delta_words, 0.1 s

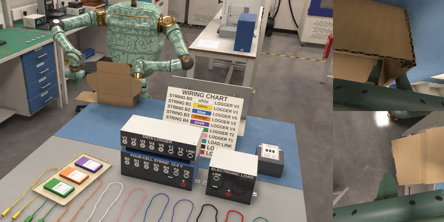R -528 843 1858, -6 100 0, 99 6 -16, 0. L -144 850 1766, -7 78 -62, 98 -6 -19, 30. Base. Camera 893, 2 46 89, 100 -5 0

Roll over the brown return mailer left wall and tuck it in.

R right 0 open 1 L right 1 down 2 near 3 tipnear 7 cw 2 tipright 7 B500500500
